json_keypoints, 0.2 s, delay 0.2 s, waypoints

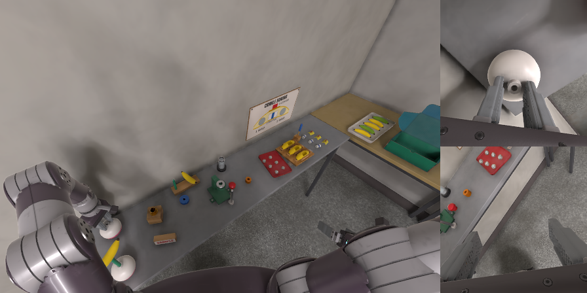R 234 -436 215, 73 1 -69, -26 -92 -28, 94. L 422 427 80, -1 0 -100, -93 36 1, 30. Base. Camera 22 -11 879, 70 -9 -70, -12 -99 0
{"right": {"points": [146.8, -436.7, 297.1, 248.5, -382.9, 230.8, 219.4, -488.2, 198.4]}, "left": {"points": [423.2, 426.9, 200.1, 398.8, 436.0, 80.4, 445.0, 418.0, 79.9]}, "base": [0.0, 0.0, 0.000]}

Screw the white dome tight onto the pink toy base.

{"right": {"points": [146.3, -437.1, 296.8, 248.1, -383.3, 230.6, 218.9, -488.6, 198.3]}, "left": {"points": [422.9, 427.2, 200.1, 400.5, 412.0, 80.6, 439.7, 442.3, 79.7]}, "base": [0.1, 0.3, -0.001]}
